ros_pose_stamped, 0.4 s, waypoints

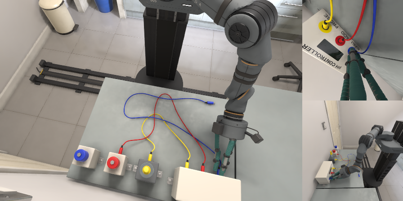R 686 351 54, 84 3 -55, -55 -2 -84, 19. Base. Camera 769 105 722, -41 -9 -91, -22 97 0
pose: {position: {x: 0.6859, y: 0.3507, z: 0.0542}, orientation: {x: -0.634, y: 0.611, z: -0.329, w: 0.343}}
gripper: {position: 0.0187}
base: {forward: 0.0000, left: 0.0000, turn_left: 0.000}

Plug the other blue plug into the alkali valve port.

pose: {position: {x: 0.6748, y: 0.3504, z: 0.0720}, orientation: {x: -0.635, y: 0.609, z: -0.329, w: 0.344}}
gripper: {position: 0.0263}
base: {forward: 0.0000, left: 0.0004, turn_left: 0.000}
